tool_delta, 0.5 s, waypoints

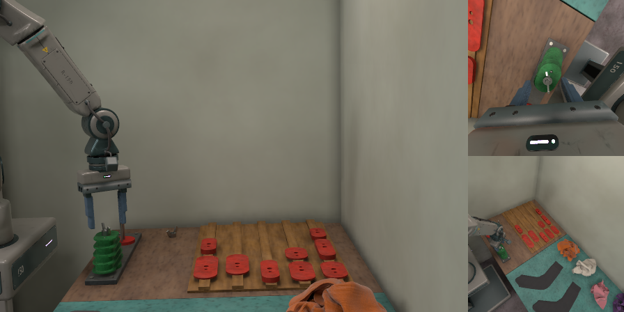R -301 356 1350, 0 100 0, -87 0 -49, 62. Base. Camera 478, -1 16 99, 100 3 0

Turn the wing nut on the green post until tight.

R499503519500500500500 B499500500
